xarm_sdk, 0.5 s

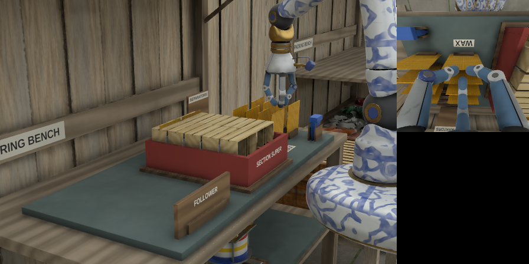R 398 -154 1021, 0 -2 -100, 51 86 -2, 16, tips 0 -17 146, 13 7 146, -14 8 146. Base. Camera -204 1318 1373, 50 -82 -27, -86 -51 -1
arm.set_servo_cartesian([398.3, -153.6, 1020.8, -178.8, 0.7, 149.6])
arm.set_gripper_position(93)
arm.move_thumb(0.0, -16.6, 146.2)
arm.move_index(13.2, 7.4, 146.0)
arm.move_middle(-13.5, 7.5, 146.1)
base.move(0.0, 0.0, 0.0)

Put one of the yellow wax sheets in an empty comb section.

arm.set_servo_cartesian([400.0, -153.9, 1011.9, -179.1, 0.3, 149.6])
arm.set_gripper_position(105)
arm.move_thumb(0.0, -17.5, 145.8)
arm.move_index(14.5, 8.0, 146.6)
arm.move_middle(-14.8, 8.2, 146.6)
base.move(-0.2, -0.1, 0.0)
